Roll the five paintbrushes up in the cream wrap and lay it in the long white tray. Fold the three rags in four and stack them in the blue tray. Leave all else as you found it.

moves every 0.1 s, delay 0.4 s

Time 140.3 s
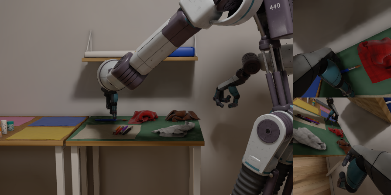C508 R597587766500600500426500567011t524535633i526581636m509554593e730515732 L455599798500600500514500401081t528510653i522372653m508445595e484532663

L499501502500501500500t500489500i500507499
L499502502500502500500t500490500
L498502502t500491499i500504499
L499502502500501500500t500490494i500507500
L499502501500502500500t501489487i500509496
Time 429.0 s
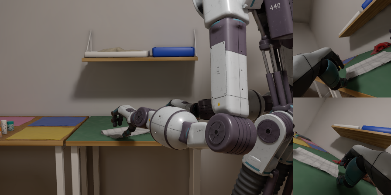C508 R525596738455575548462435566039t521528653i530588655m506588654e669566729 L473596700468575558550566443039t521472653i530412655m506412655e559571555

R514478512491499495500 L507478508489502493500e462498510
R513478517491499495500 L507478511489502493500e461500518
R511478522491498494500 L508478515489501493500e465504528
R511478526491498494500 L508478518489501493500
R510479528491499495500e506471531 L509479522489501493500
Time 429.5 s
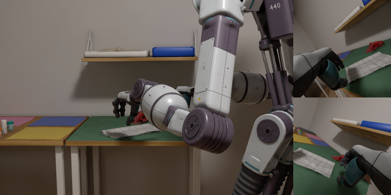C508 R534584739463588529453455576040t521528653i530588655m506588654e677558737 L476584698481589541556544430040t521472653i530412655m506412655e542567551

R509481528492499495500 L509481524490501494500
R506484524494499496500 L507484521492501495500
R504489518495499497500 L505489515494501496500
R502493509 L502494508
hold
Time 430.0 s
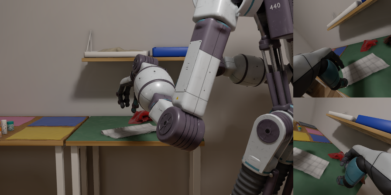C508 R541573752471595513448473581040t521528653i530588655m506588654e682545752 L482573707493597523558523422040t521472653i530412655m506412655e524569567

hold
hold
R505502500500500501500 L503502507499500500500t500501500i500499500m500499500
R511504500499500502500 L507505516498500500500
R518506500499500503500 L511509525497500500500
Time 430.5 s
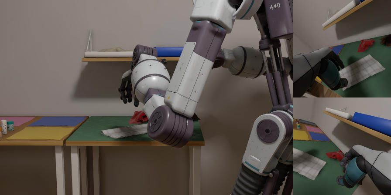C508 R543569757474596507446480582040t521528653i530588655m506588654e683538759 L484569712497599516558514420040t521472653i530412655m506412655e517570581

R523508499499500503500 L514511530497500501500t500501500
R524508498498500504500 L515514533497500501500
R522506498498500504500e528476499 L515515534496500501500
R518506498498500504500e524478500 L514517534496500501500
R515505500498501504500e520482499 L513519533496500501500
